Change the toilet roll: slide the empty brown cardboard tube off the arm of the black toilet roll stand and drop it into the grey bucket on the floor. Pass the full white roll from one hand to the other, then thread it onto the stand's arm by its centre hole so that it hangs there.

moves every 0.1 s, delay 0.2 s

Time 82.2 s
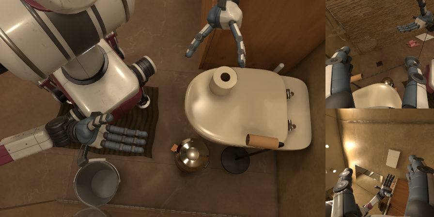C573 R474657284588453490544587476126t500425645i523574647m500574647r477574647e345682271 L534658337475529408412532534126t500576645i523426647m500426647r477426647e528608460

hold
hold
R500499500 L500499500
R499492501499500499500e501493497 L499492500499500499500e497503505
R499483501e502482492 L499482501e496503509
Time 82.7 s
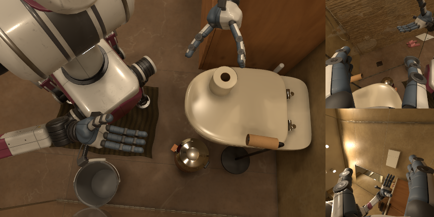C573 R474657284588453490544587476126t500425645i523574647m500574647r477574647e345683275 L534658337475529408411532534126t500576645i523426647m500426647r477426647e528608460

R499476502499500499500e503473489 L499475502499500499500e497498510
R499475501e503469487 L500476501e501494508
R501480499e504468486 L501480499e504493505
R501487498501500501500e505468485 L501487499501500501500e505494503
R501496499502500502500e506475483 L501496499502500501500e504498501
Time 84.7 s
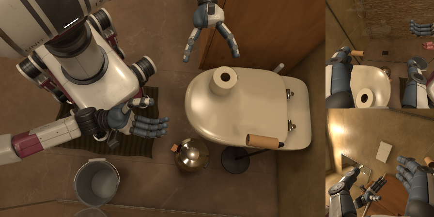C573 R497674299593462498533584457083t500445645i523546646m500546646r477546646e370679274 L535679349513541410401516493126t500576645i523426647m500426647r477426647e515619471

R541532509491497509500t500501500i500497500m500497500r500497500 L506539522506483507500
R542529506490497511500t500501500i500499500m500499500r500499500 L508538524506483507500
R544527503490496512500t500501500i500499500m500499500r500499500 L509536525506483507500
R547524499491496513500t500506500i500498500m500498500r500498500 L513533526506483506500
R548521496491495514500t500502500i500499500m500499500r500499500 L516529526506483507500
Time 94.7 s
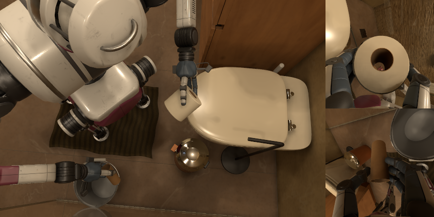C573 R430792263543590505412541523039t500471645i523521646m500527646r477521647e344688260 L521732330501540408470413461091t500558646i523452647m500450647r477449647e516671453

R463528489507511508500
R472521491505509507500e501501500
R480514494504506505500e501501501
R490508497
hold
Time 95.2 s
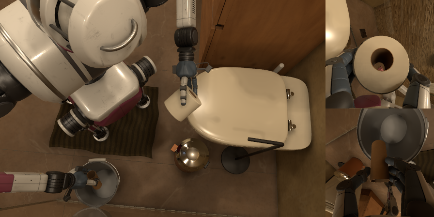C573 R414803259534594509413528540039t500471645i523521646m500527646r477521647e344687258 L521732330501540408470413461091t500558646i523452647m500450647r477449647e516671453

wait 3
Rt500506499i500496499m500497499r500496499
R501500501t500502500i500499500m500499500r500499500
Rt500499500i500501500m500501500r500501500
Rt500498500i500502500m500502500r500502500
Rt500497500i500503500m500504500r500504500
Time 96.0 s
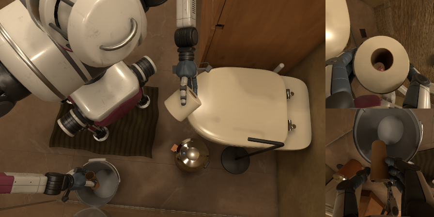C573 R414804259533594509413527541041t500470645i523522647m500528646r477521647e345687258 L521732330501540408470413461091t500558646i523452647m500450647r477449647e516671453

R501500501t500496500i500504500m500505500r500505500
R506499504501501500500t500488500i500516500m500512500r500516500
R514498509502503500500t500481500i500523500m500519500r500523500
R525497515503504500500t500475500i500528500m500524500r500528500
R534496520504505499500t500473500i500528500m500522500r500528500
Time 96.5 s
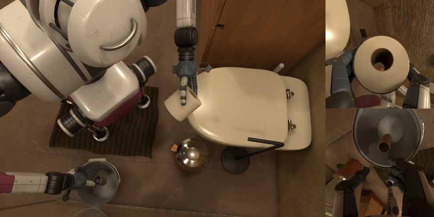C573 R417803261534594510414526543063t500459645i523536647m500540647r477536647e345688259 L521732330501540408470413461091t500558646i523452647m500450647r477449647e516671453

R541494525506506499500t500473500i500528499m500525500r500528499
R543493527507506499500t500482500i500517500r500516500e516522514
R545491527507506498500i500509499m500511499r500510499e517523515
R545489528508506498500t500494499i500505500r500504500e519521513
R544487527509506498500t500497499m500501500e521518510
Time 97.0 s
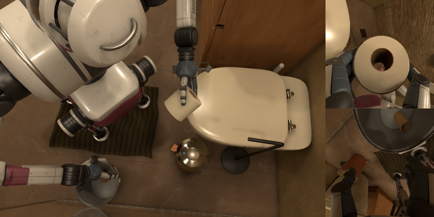C573 R438800273537592516419523554126t500427646i523571647m500573647r477571647e353699265 L521732330501540408470413461091t500558646i523452647m500450647r477449647e516671453

R544484526510506497500i500502500r500501500e521516508
R543482526511506497500e521515507
R542480525512505496500e521514506
R540476524513504495500e520511504
R538474524515504495500e520507497
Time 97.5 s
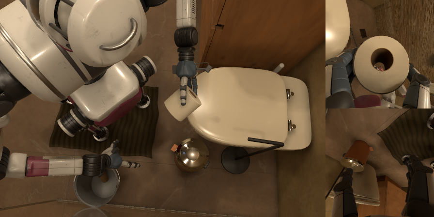C573 R459792286543586527426516565126t500425645i523574647m500574647r477574647e364708270 L521732330501540408470413461091t500558646i523452647m500450647r477449647e516671453

R537471523515504494500e519503490
R534469522516503493500e516503492
R531466520516503492500e513503498
R527465517516503492500e509503500
R523464515516502491500e507502501
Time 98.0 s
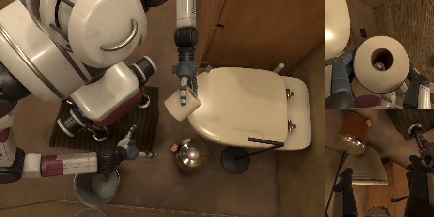C573 R481775300555569547432504574126t500425645i523574647m500574647r477574647e373710268 L521732330501540408470413461091t500558646i523452647m500450647r477449647e516671453

R520464513516502490500e504502502
R517463511516502489500e502502504
R514463511516502489500e500500500
R512463509515502489500e499499497
R509463508514503489500
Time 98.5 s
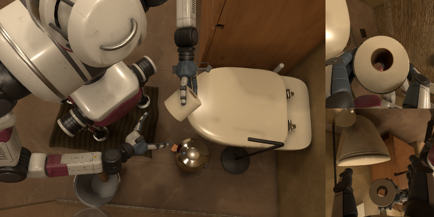C573 R491757306566545560435494576126t500425645i523574647m500574647r477574647e375711268 L521732330501540408470413461091t500558646i523452647m500450647r477449647e516671453

R507465507513503489500
R505468506512502490500e496502509
R503475504510502492500e498500503
R503483502507502494500
R501492502
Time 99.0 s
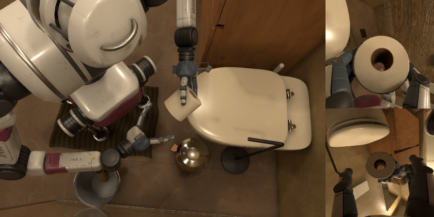C573 R495736310575515564437488577126t500425645i523574647m500574647r477574647e374712270 L521732330501540408470413461091t500558646i523452647m500450647r477449647e516671453

R500497501
hold
hold
R506501505
R512502510499499501500
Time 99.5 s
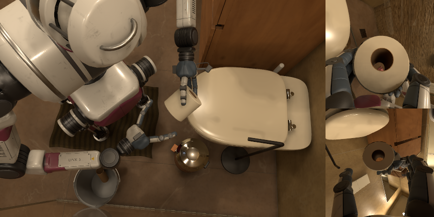C573 R496734311576511564438488577126t500425645i523574647m500574647r477574647e373712271 L521732330501540408470413461091t500558646i523452647m500450647r477449647e516671453

R519503515
R524504519498499502500
R525504521498499502500
R523504520t500504500i500496500m500496500r500496500
R519504516t500512500i500488500m500488500r500488500
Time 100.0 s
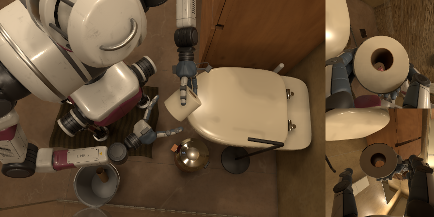C573 R506736319575514565436488576126t500425645i523574647m500574647r477574647e385715272 L521732330501540408470413461091t500558646i523452647m500450647r477449647e516671453

R514503512m500488500
R507501506t500509499i500490499m500489499r500490499
Rt500507499i500490499m500489499r500490499
R500500500t500506500i500489500m500489500r500489500
Rt500506500i500488500m500487500r500488500
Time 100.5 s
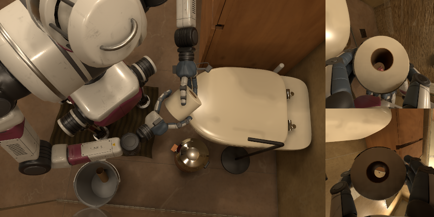C573 R512737324575514565436488576104t500437645i523560647m500559647r477560647e391716274 L521732330501540408470413461091t500558646i523452647m500450647r477449647e516671453

Rt500494500i500488500m500499500r500499500
Rt500500501i500501500m500499500
R500500500t500505501m500498500r500499500
Rt500512502i500502501m500496501r500497501
Ri500498500 Lt500496500m500504500r500504500
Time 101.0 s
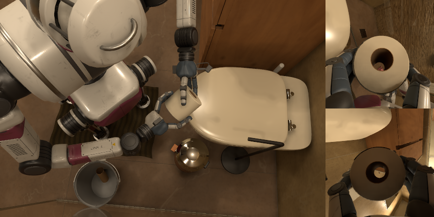C573 R512737324575514565436488576099t500437645i523550647m500554646r477554646e391716274 L521732330501540408470413461090t500558646i523452647m500450647r477449647e516671453

Rt500511501i500494500m500490501r500492501 Lt500499500i500501500m500501500r500501500
Rr500491500 L501500501t500501500i500499500m500499500r500499500
Rm500490500 Lt500502500i500497500m500498500r500498500
Lt500503500i500496500m500497500r500497500
Lt500504500i500496500m500496500r500496500
L500499501t500511499i500487500m500487500r500488500
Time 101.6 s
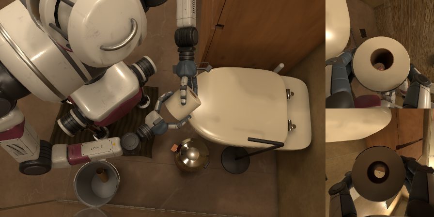C573 R512737324575514565436488576092t500441646i523548647m500551647r477551647e391716274 L521732330501540408470413461097t500561645i523449647m500447646r477445646e516670453

L502497505t500512500i500484500m500483500r500488501
R501499499 L505494511t500507500i500488500m500487500r500490500
R503500497501501502500 L509489519t500505500i500491500r500494500
R506500495504502504500 L513486525t500502500
R511500491507504506500 L517489526t500501500i500497500r500498500
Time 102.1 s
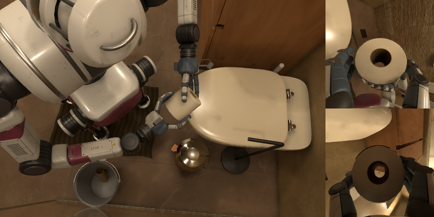C573 R513737323575515564437486577091t500442646i523547647m500551646r477551647e392716274 L524728336501540409470413461126t500573645i523430647m500429647r477430647e516664456

R515500487510505508500 L519493524
R518501484511506510500e512500499 L518496519
R519500483512507511500 L514497513
R520499482512508511500 L508498507
R521499481512509511500
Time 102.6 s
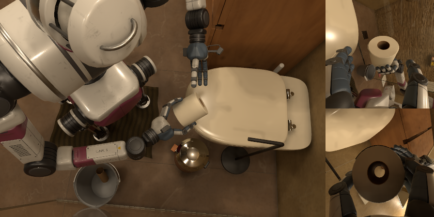C573 R522737316579516559450461577090t500442646i523547647m500550646r477551647e397716273 L533725346501540409470413461126t500573645i523429647m500429647r477429647e517652459

R520498481512509511500 L500500500
R520497480512509511500
R520496479512509511500
R519494479512510510500
R519492478511511510500e512493488
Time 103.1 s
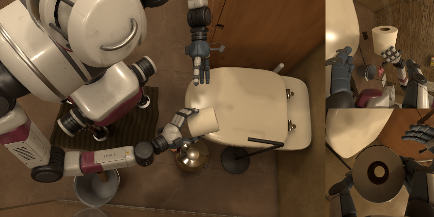C573 R533736305585520550473436572090t500442646i523547647m500550647r477550647e405714267 L533725347501540408470413461126t500573645i523429647m500429647r477429647e517651459

R518492478509511511500e511495492
R516489479508511511500
R514488480507512511500
R511488484505511510500
R508489489502509508500
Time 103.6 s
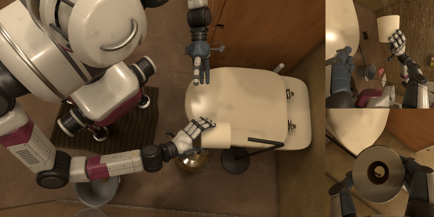C573 R541731294588529537498423564090t500442646i523547647m500550647r477550647e410712265 L533725346501540408470413461126t500573645i523429647m500429647r477429647e516651459

R512490498501506505500
R518491507500503503500
R520493511
R517494511
R510496507
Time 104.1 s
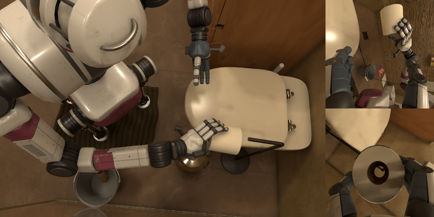C573 R550726294588536530511422562090t500442646i523547647m500550647r477550647e418714273 L533725346501540408470413461126t500573645i523429647m500429647r477429647e517651459

hold
hold
hold
R506500499499500499500
R513500498498500499500
R520499497498500499500
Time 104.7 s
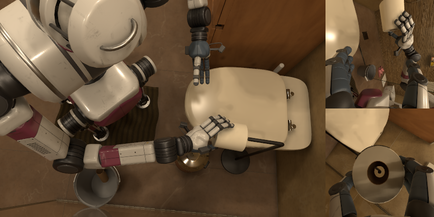C573 R552726295589536529511423562090t500442646i523547647m500550647r477550647e422714275 L533725347501540408470413461126t500573645i523429647m500429647r477429647e517651459

R524499496
R528499495
R530500495499500500500
R532500495
R533500495
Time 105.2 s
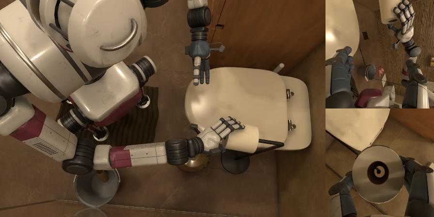C573 R564725293589535529510424564090t500442646i523547647m500550647r477550647e434708274 L533725346501540408470413461126t500573645i523429647m500429647r477429647e516651459

R531500495500500500500e532477495
R527501496e529476493
R519506496e521482497
R511510497
R505507498
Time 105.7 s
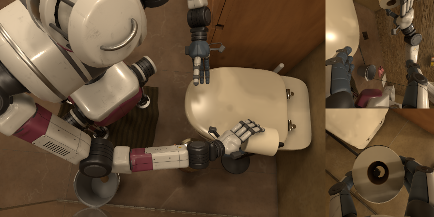C573 R580726291589535529509424564090t500442646i523547647m500550647r477550647e450697272 L533725346502540408471413461126t500573645i523429647m500429647r477429647e516651459

hold
hold
hold
Rt500503500i500499500m500497500r500498500
R499500500t500499500i500499500m500500501r500500501
Rt500499500i500502500m500502500r500502500
